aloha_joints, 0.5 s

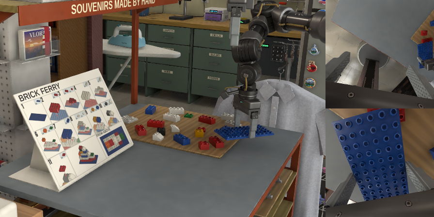R joints 95 53 -121 128 -67 -13 -46, 380 -340 68, 0 0 -100, 47 -89 0, 94. L joints 155 -7 -136 95 -25 60 -159, 457 5 448, 0 0 -100, 0 -100 0, 110. Torso joints 777. Base. Camera 509 1287 639, 10 -95 -30, -99 -11 3
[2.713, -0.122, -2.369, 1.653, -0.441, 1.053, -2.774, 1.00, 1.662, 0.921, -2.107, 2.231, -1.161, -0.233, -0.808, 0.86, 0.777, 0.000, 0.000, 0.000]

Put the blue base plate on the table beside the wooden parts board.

[2.710, -0.122, -2.369, 1.656, -0.441, 1.049, -2.773, 1.00, 1.678, 0.948, -2.104, 2.157, -1.157, -0.191, -0.540, 0.75, 0.778, 0.000, 0.000, 0.000]
